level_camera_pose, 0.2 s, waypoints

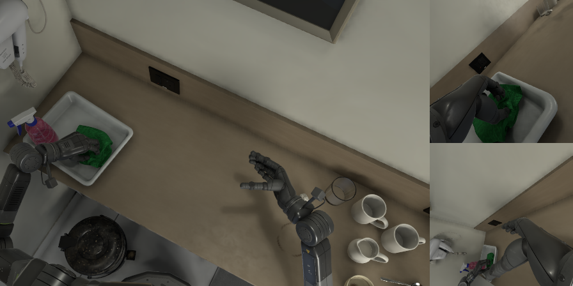R 156 975 338, -95 4 32, 31 38 87, 96, tips 15 -12 123, 21 106 124, 4 106 125, -13 107 122, -28 104 102. L -333 1226 470, 26 95 16, -79 31 -52, 19, tips 15 -28 125, 24 -61 126, 6 -62 125, -10 -40 66, -21 -39 59. Camera 1258, 6 92 39, 100 -6 0
R539744335405504532531538587096t500500500i500500500m500500500r500500500l500500500 L417807368526595516421531448019t500500500i500500500m500500500r500500500l500500500

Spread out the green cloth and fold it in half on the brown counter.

L417807367526595516421531448010t500495500i499506500m500505500r500500499
